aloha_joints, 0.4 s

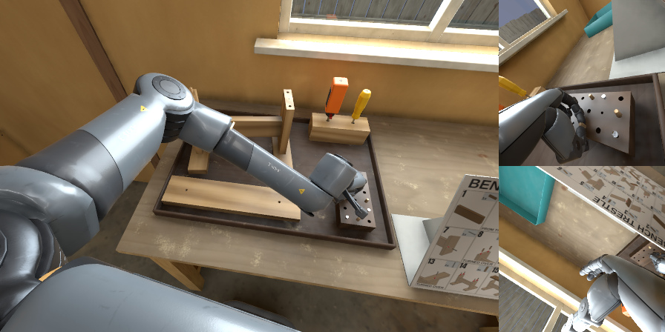R joints 90 115 -93 126 68 -35 -134, 616 -427 1238, 100 3 0, 0 0 -100, 90, tips 17 -7 124, 28 99 125, 6 100 124, -17 101 121. L joints 77 25 -102 98 30 -47 83, 502 -145 881, 1 0 -100, -80 61 -1, 0, tips 17 -36 107, 25 -54 109, 6 -44 67, -13 -40 59. Torso joints 714. Base. Camera 121 21 1460, 57 17 -80, 29 -96 0
[1.350, 0.443, -1.787, 1.716, 0.528, -0.826, 1.445, 0.00, 0.017, -0.036, 0.107, 0.025, -0.054, 0.109, 0.006, -0.044, 0.067, -0.013, -0.040, 0.059, 1.564, 2.015, -1.615, 2.199, 1.185, -0.602, -2.336, 0.94, 0.017, -0.007, 0.124, 0.028, 0.099, 0.125, 0.006, 0.100, 0.124, -0.017, 0.101, 0.121, 0.714, 0.000, 0.000, 0.000]

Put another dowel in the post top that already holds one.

[1.375, 0.465, -1.769, 1.755, 0.559, -0.846, 1.432, 0.00, 0.019, -0.041, 0.105, 0.025, -0.048, 0.106, 0.006, -0.045, 0.064, -0.013, -0.041, 0.057, 1.564, 2.015, -1.615, 2.199, 1.185, -0.603, -2.335, 0.94, 0.016, -0.007, 0.124, 0.029, 0.100, 0.125, 0.006, 0.101, 0.125, -0.018, 0.100, 0.121, 0.714, 0.000, 0.000, 0.000]
